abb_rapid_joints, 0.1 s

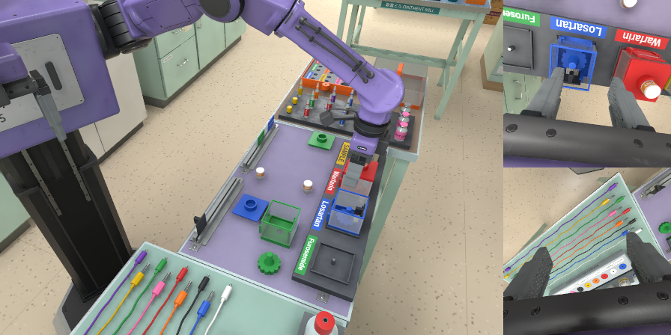R joints 143 29 72 112 104 103 -139, 356 -48 409, 0 0 -100, 0 100 0, 94. L joints 120 16 -27 65 38 -69 7, 552 504 163, -4 -2 -100, -43 90 0, 57. Torso joints 821. Base. Camera 840 -46 704, -56 48 -68, 65 76 0
T_ROB_R: MoveAbsJ [142.9,29.0,72.4,111.5,103.9,103.0,-139.0], vmax, fine, tool0;
T_ROB_R: g_MoveTo 94.0;
T_ROB_L: MoveAbsJ [120.1,15.6,-27.1,65.2,38.0,-69.5,7.0], vmax, fine, tool0;
T_ROB_L: g_MoveTo 56.9;
Set_torso [821.4];
Set_base [0.0,0.0,0.0];

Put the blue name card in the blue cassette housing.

T_ROB_R: MoveAbsJ [142.9,29.0,72.4,111.4,103.9,102.9,-139.0], vmax, fine, tool0;
T_ROB_L: MoveAbsJ [129.7,16.4,-31.7,82.9,34.2,-60.0,-3.3], vmax, fine, tool0;
T_ROB_L: g_MoveTo 62.2;
